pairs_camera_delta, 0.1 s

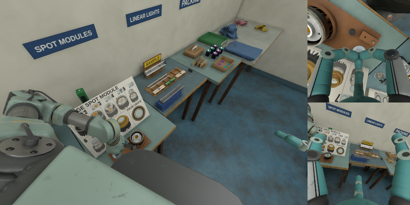R 352 53 309, -63 -54 55, 77 -32 56, 142, tips 0 -82 147, 71 41 147, -71 41 147. L -176 256 664, 0 64 77, 26 74 -62, 3, tips 0 10 132, 8 -4 132, -8 -5 132. Base. Head 25 50. Camera 757, 0 -64 -77

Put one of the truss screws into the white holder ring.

R: position x=+0 y=+0 z=+0 rotation rx=-0.1 ry=-0.1 rz=+0.0 | L: position x=+9 y=-13 z=+4 grip=-3 thumb thumb_x=+0 thumb_y=-4 thumb_z=-2 index index_x=-4 index_y=+2 index_z=-3 middle middle_x=+4 middle_y=+3 middle_z=-3 | base forward=+0 left=+0 turn_left=+0.0
